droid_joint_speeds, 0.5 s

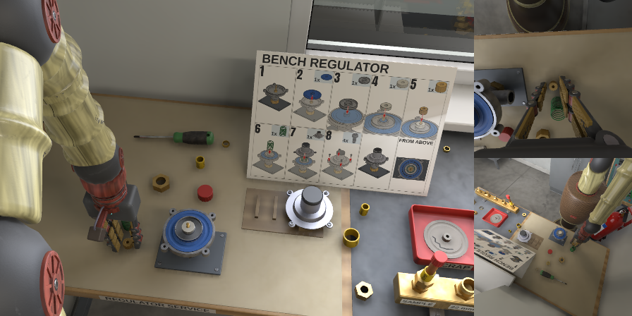R joints -11 13 47 104 0 15 14, 446 83 27, 0 0 -100, 5 100 0, 30. Torso joints 253. Camera -37 -179 950, 61 4 -79, 7 -100 1

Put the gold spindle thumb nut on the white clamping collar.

[0.00, 0.01, 0.00, -0.01, -0.01, 0.00, 0.01, 0.92, 0.000]
